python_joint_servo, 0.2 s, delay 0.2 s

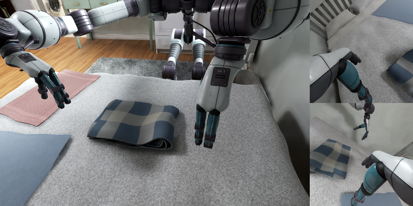R joints 124 48 -62 57 114 -77 -67, 969 -397 194, 15 14 -98, 33 93 18, 119, tips 21 -13 152, 30 128 154, 5 129 155. L joints 141 27 -91 66 83 -76 32, 999 120 206, -25 3 -97, -96 13 25, 119, tips 21 13 152, 30 -128 154, 6 -130 155. Torso joints 125. Camera 1357 73 544, -75 -20 -63, -22 97 -5
right.servo_j([2.161, 0.838, -1.088, 0.988, 1.984, -1.350, -1.168])
right.gripper.move(0.119)
right.move_thumb(0.021, -0.013, 0.152)
right.move_index(0.030, 0.128, 0.154)
right.move_middle(0.005, 0.129, 0.155)
left.servo_j([2.468, 0.474, -1.582, 1.154, 1.444, -1.321, 0.566])
left.gripper.move(0.119)
left.move_thumb(0.021, 0.013, 0.152)
left.move_index(0.030, -0.128, 0.154)
left.move_middle(0.006, -0.130, 0.155)
torso.move(0.125)

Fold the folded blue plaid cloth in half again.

right.servo_j([2.183, 0.818, -1.088, 0.945, 1.967, -1.364, -1.177])
right.move_index(0.030, 0.130, 0.154)
right.move_middle(0.005, 0.130, 0.155)
left.servo_j([2.475, 0.500, -1.589, 1.150, 1.452, -1.314, 0.533])
left.move_thumb(0.021, 0.014, 0.153)
left.move_index(0.030, -0.130, 0.154)
